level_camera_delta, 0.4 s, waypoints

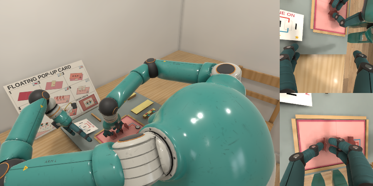R -146 634 627, -6 93 37, 68 -23 69, 11, tips 0 -15 146, 12 13 146, -12 13 147. L -279 584 559, 47 88 5, 69 -33 -65, 126, tips 0 74 146, 12 -73 147, -12 -73 146. Base. Camera 1528, -2 55 83, 100 3 0

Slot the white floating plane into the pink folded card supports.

R526466524495497516501t500500500i500501500m500501500 L481504585490508543500t500501500i500500500m500500500 B500500500
